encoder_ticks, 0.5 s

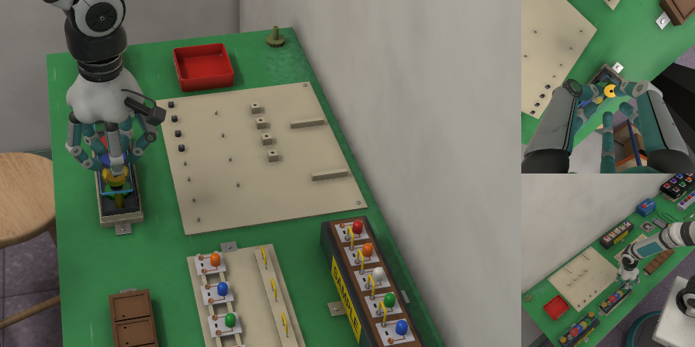R joints 5 4 141 0 34 -151, 385 -24 116, 0 0 -100, -83 55 0, 38, tips 0 -27 147, 26 -8 146, 16 22 147, -16 22 146, -26 -9 147. Torso joints 668. Base. Camera 64 -922 904, 41 63 -66, 85 -53 1
2099,2097,3657,2053,2437,327,38,0,-27,147,26,-8,146,16,22,147,-16,22,146,-26,-9,147,668,0,0,2048

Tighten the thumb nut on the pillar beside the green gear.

2116,2116,3662,2054,2415,185,38,0,-27,147,26,-8,147,17,22,147,-16,22,146,-26,-9,146,668,0,0,2048
